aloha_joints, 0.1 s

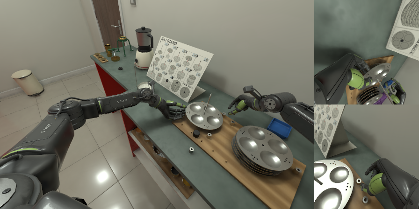R joints 74 36 -78 68 74 -44 41, 670 -164 66, 1 41 -91, 100 -1 0, 16, tips 15 25 124, 15 68 125, 7 43 74, -10 40 66, -21 39 60. L joints 64 40 -77 80 -73 39 -59, 596 65 65, 28 -96 -3, -15 -7 99, 18, tips 15 -31 124, 21 -64 125, 4 -63 125, -12 -63 122, -27 -66 109. Torso joints 430. Base. Camera 102 29 544, 68 25 -69, 34 -94 0
[1.113, 0.697, -1.348, 1.392, -1.277, 0.680, -1.035, 0.19, 0.015, -0.031, 0.124, 0.021, -0.064, 0.125, 0.004, -0.063, 0.125, -0.012, -0.063, 0.122, -0.027, -0.066, 0.109, 1.286, 0.623, -1.355, 1.180, 1.285, -0.768, 0.713, 0.17, 0.015, 0.025, 0.124, 0.015, 0.068, 0.125, 0.007, 0.043, 0.074, -0.010, 0.040, 0.066, -0.021, 0.039, 0.060, 0.430, 0.000, 0.000, 0.000]

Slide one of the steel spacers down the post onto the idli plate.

[1.109, 0.734, -1.340, 1.423, -1.269, 0.685, -1.038, 0.32, 0.015, -0.023, 0.124, 0.021, -0.071, 0.125, 0.004, -0.071, 0.125, -0.012, -0.071, 0.122, -0.027, -0.074, 0.109, 1.286, 0.623, -1.355, 1.180, 1.285, -0.768, 0.714, 0.17, 0.015, 0.025, 0.124, 0.015, 0.068, 0.125, 0.007, 0.043, 0.074, -0.010, 0.040, 0.066, -0.021, 0.039, 0.060, 0.430, 0.000, 0.000, 0.000]
